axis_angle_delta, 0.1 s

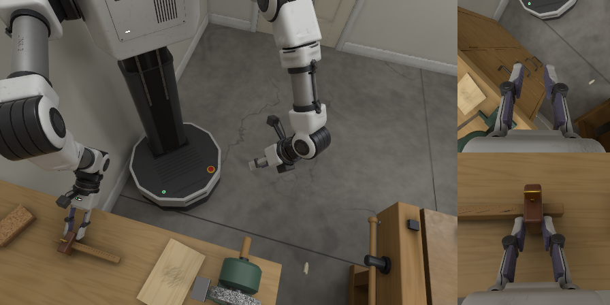R 464 -437 40, 53 -62 -58, -70 -70 11, 24. L 574 115 151, -36 -27 -89, 10 94 -33, 30. Camera 843 -176 866, -42 28 -86, 49 87 4

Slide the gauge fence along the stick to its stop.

right position: 0.2 0.1 -0.2; rotation: 0.29 -0.90 0.33 0.3; gripper: 0.0
left position: 0.0 0.0 0.0
